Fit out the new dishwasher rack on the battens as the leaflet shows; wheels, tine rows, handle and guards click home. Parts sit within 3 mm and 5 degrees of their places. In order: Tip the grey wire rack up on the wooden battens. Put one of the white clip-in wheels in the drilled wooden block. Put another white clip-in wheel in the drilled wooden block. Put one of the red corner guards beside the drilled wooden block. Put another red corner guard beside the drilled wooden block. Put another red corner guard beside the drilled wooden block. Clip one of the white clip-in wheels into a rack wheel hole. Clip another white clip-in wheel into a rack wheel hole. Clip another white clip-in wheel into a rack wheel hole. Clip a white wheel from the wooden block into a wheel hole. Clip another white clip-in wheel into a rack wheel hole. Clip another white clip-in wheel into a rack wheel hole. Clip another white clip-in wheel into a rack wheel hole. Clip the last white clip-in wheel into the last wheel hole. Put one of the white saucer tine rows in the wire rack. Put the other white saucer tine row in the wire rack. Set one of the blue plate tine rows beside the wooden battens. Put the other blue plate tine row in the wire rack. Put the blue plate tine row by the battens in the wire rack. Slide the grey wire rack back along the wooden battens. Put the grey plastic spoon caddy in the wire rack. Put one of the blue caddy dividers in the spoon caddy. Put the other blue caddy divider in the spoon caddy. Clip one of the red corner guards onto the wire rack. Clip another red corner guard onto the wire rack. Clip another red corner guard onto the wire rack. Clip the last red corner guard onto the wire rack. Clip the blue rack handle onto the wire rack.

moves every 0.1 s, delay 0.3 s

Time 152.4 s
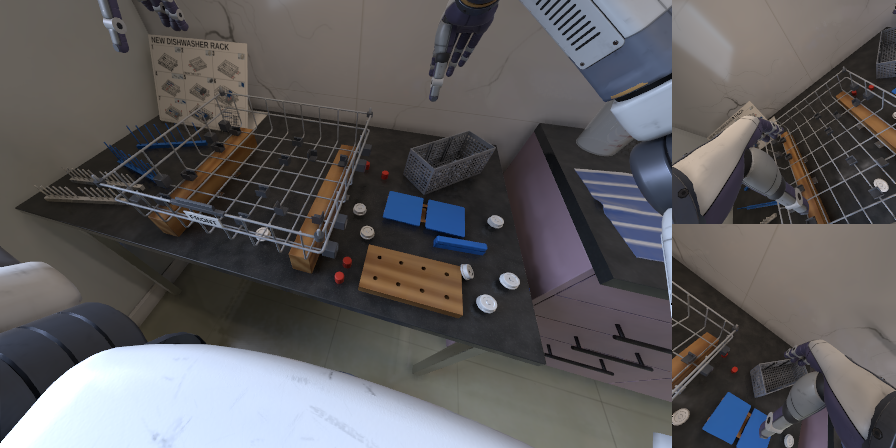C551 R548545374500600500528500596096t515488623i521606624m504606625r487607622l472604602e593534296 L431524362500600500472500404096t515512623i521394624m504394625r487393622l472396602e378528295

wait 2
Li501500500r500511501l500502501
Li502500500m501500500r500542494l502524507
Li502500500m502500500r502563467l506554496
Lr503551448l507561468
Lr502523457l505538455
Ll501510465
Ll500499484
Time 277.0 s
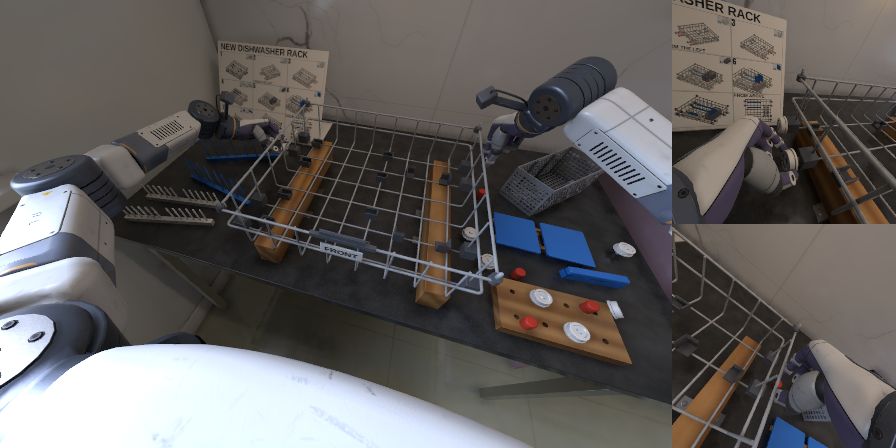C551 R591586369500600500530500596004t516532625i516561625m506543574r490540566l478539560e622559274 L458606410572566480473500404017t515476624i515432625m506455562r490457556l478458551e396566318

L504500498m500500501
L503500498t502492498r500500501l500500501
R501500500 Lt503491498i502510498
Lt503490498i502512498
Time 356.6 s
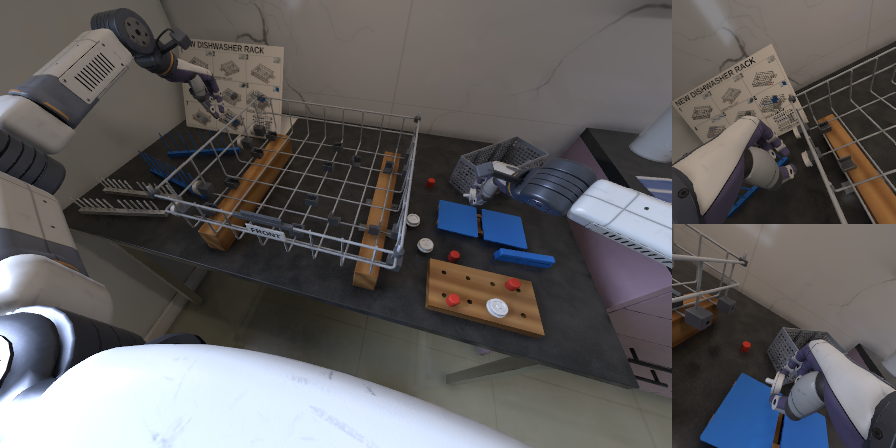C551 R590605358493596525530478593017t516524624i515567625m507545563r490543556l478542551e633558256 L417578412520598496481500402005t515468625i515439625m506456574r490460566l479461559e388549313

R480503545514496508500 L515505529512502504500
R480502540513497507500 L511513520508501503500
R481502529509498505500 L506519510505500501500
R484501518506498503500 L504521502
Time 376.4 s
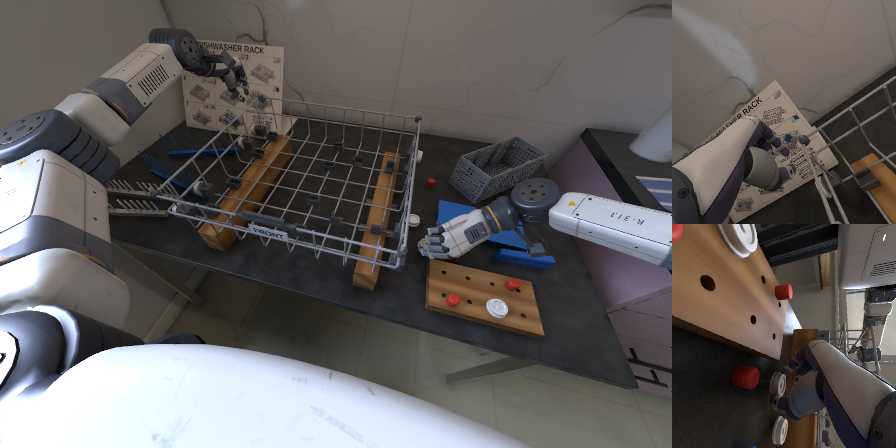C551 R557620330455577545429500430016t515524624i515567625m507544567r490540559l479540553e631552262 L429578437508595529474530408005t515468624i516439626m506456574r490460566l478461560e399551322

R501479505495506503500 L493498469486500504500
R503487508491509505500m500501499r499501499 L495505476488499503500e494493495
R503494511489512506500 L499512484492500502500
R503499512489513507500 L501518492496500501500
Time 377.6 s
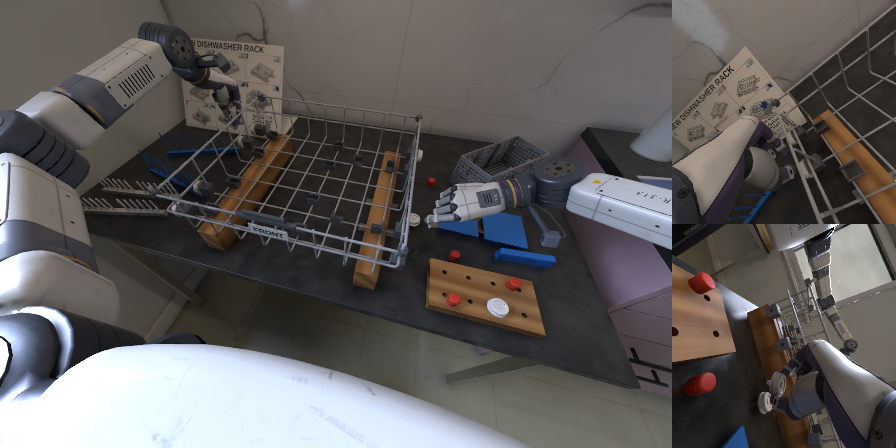C551 R560607339454581536412466466017t515524624i515567625m507545563r490542556l478542551e631550262 L426585417500600500473500404005t515468624i516439626m506456574r490460566l478461560e393549317

R503500511489513507500
R504499512489513507500
R504500511489513507500
R503500511489513507500
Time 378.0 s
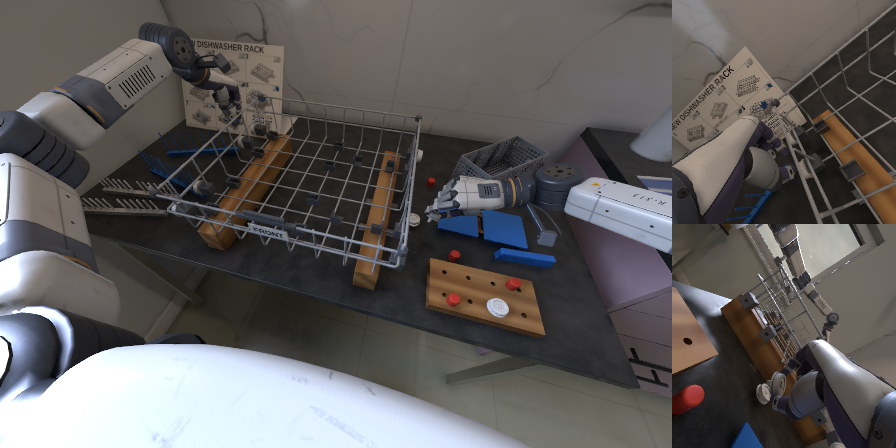C551 R561607344452583530412453491017t515524624i515567625m507545563r490542556l478542551e630552263 L426585417500600500473500404005t515468624i516439626m506456574r490460566l478461560e393549317

R504500511488513507500
R504499511488513507500
R503500512489513507500
R503500512489513507500
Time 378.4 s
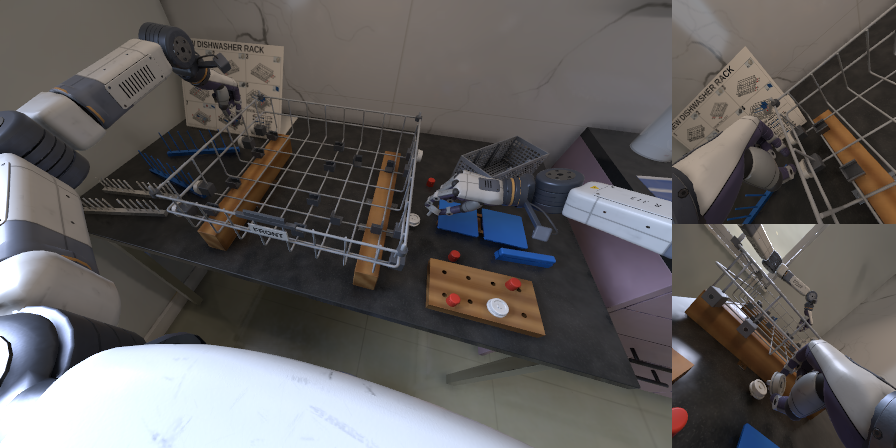C551 R562607349449582526419444517017t515524624i515567625m507545563r490542556l478542551e630553263 L425585417500600500473500404005t515468624i516439626m506456574r490460566l478461560e393549317

R504499511489514507500
R504499511489513506500
R503499511488513507500
R503500512488513507500
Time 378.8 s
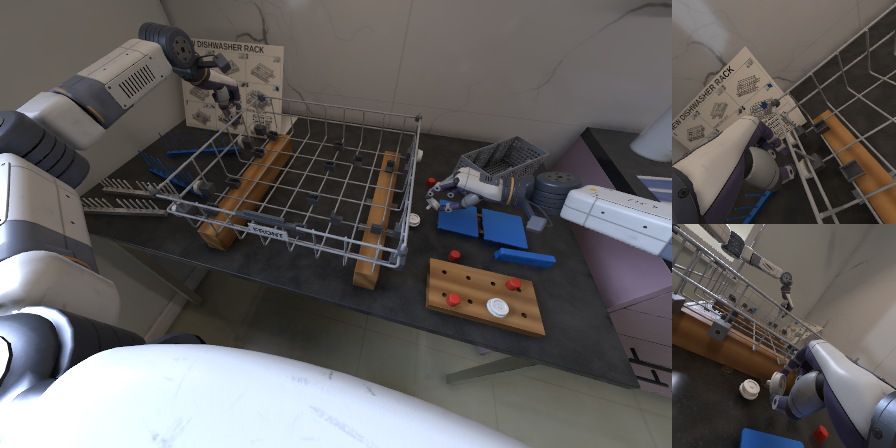C551 R563607353446581522429442539017t515524624i515567625m507545563r490542556l478542551e630554264 L425585417500600500473500404005t515468624i516439626m506456574r490460566l478461560e393549317

R503500511489513507500
R504500511489514507500
R504500511489513506500
R503500511489513506500
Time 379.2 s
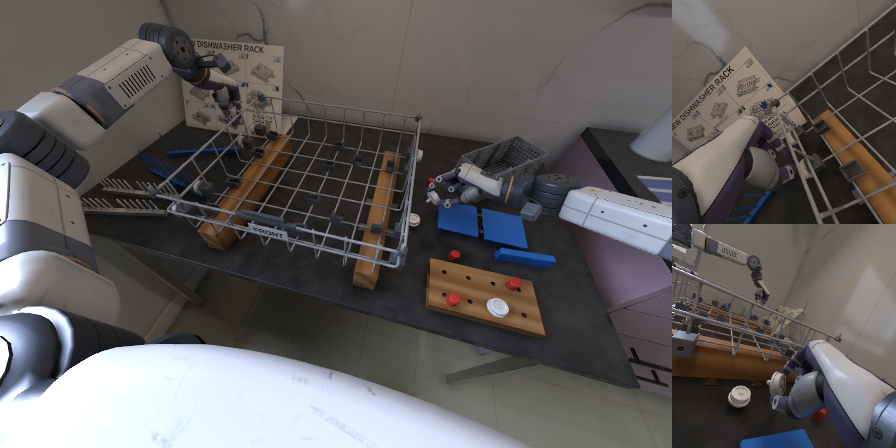C551 R565606359441578518447445564017t515524624i515567625m507545563r490542556l478542551e630553264 L426585417500600500473500404005t515468624i516439626m506456574r490460566l478461560e393549317

R503499512488513507500
R504500511488513507500
R504500511489513507500
R503500511489513507500
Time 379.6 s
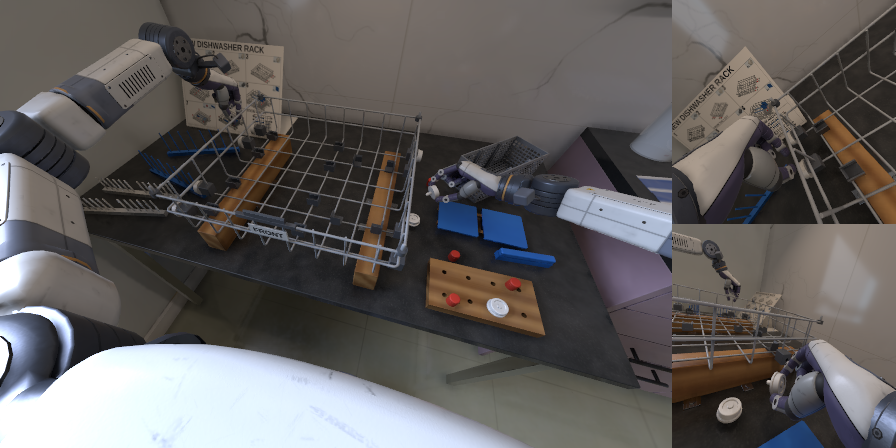C551 R566606363437575518467453582017t515524624i515567625m507545563r490542556l478542551e629551265 L425585417500600500473500404005t515468624i516439626m506456574r490460566l478461560e393549317

R503500511488513507500
R504500511488514506500
R504499511488514506500
R503499511489513507500
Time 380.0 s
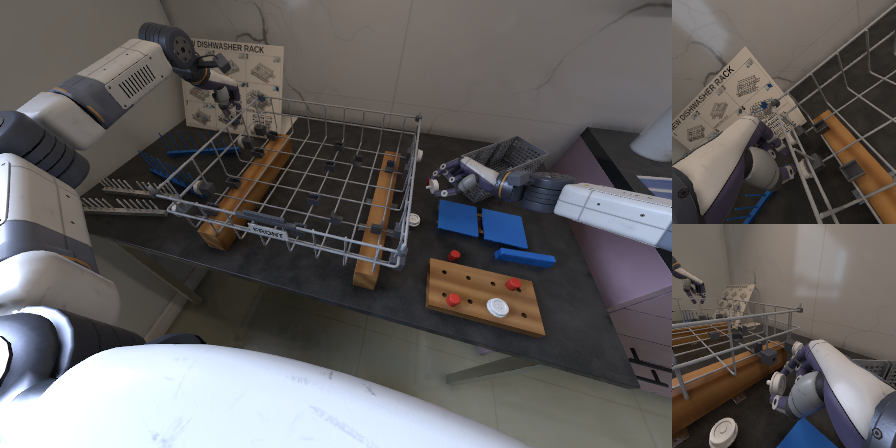C551 R568606368432571517488466593017t515524624i515567625m507545563r490542556l478542551e627548267 L425585417500600500473500404005t515468624i516439626m506456574r490460566l478461560e393549317

R504500511489513507500
R502500510489512506500
R499499510491510505500
R494500508494507503500
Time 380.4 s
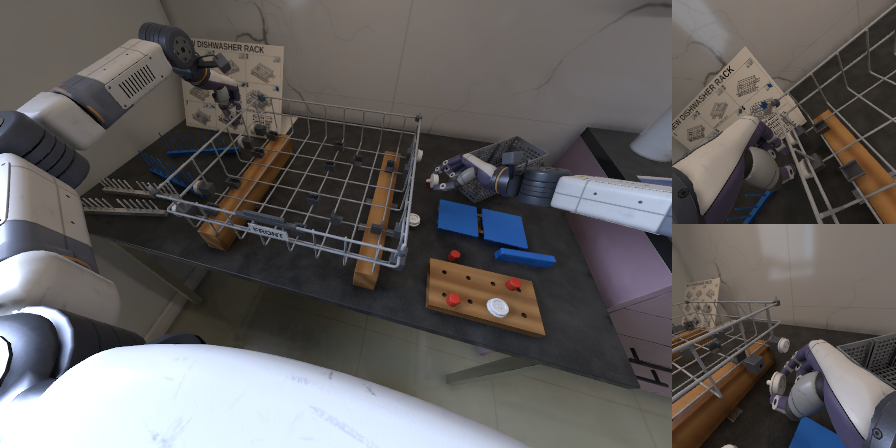C551 R569606372429568519508481598017t515524624i515567625m507545563r490542556l478542551e625543271 L426585417500600500473500404005t515468624i516439626m506456574r490460566l478461560e393549317

R491501506496504502500
R491500504
R493500503
hold
